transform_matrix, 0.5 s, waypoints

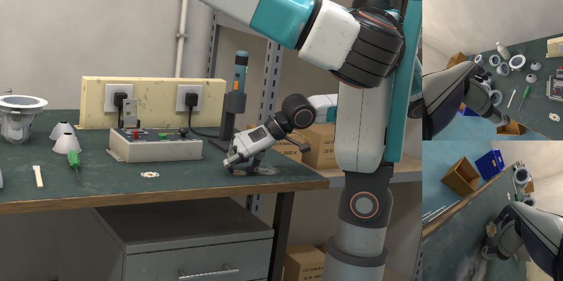R 332 -297 0, 35 -27 -90, 65 76 3, 15, tips 17 23 105, 17 72 105, 7 33 78, -8 29 71, -17 31 63. L 586 -63 445, 0 0 -100, -100 0 0, 93, tips 15 10 122, 21 -103 119, 4 -105 123, -13 -106 119, -28 -102 98. Camera -29 1277 517, 26 -93 -26, -95 -30 11
right matrix: -0.675 0.652 0.346 0.332 0.595 0.758 -0.266 -0.297 -0.436 0.026 -0.900 0.000; gripper: 0.015; thumb: 0.017 0.023 0.105; index: 0.017 0.072 0.105; middle: 0.007 0.033 0.078; ring: -0.008 0.029 0.071; little: -0.017 0.031 0.063
left matrix: 0.001 -1.000 -0.001 0.586 -1.000 -0.001 0.000 -0.063 0.000 0.001 -1.000 0.445; gripper: 0.093; thumb: 0.015 0.010 0.122; index: 0.021 -0.103 0.119; middle: 0.004 -0.105 0.123; ring: -0.013 -0.106 0.119; little: -0.028 -0.102 0.098

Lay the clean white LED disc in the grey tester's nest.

right matrix: -0.684 0.642 0.347 0.336 0.586 0.766 -0.263 -0.297 -0.435 0.024 -0.900 0.020; gripper: 0.000; thumb: 0.017 0.026 0.103; index: 0.017 0.069 0.105; middle: 0.007 0.033 0.077; ring: -0.008 0.029 0.069; little: -0.017 0.031 0.064
left matrix: 0.001 -1.000 0.000 0.586 -1.000 -0.001 0.000 -0.063 0.000 0.000 -1.000 0.445
